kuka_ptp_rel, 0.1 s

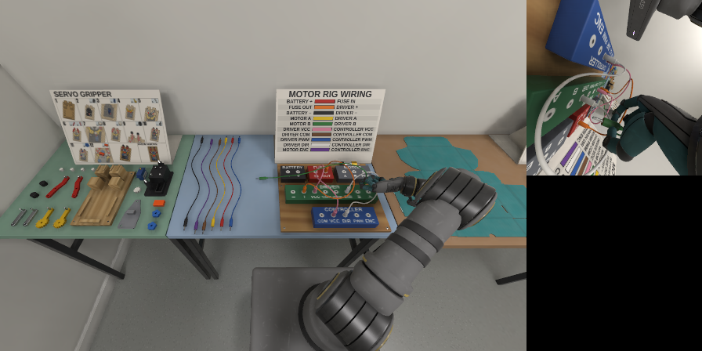R joints 48 54 -5 82 -115 -100 -33, 464 -192 119, 83 42 -37, -41 91 11, 0, tips 15 33 89, 19 51 91, 5 38 53. Torso joints 557. Base. Head 0 52. Camera 15 158 703, 62 0 -79, 0 -100 0

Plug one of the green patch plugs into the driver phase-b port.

; hold
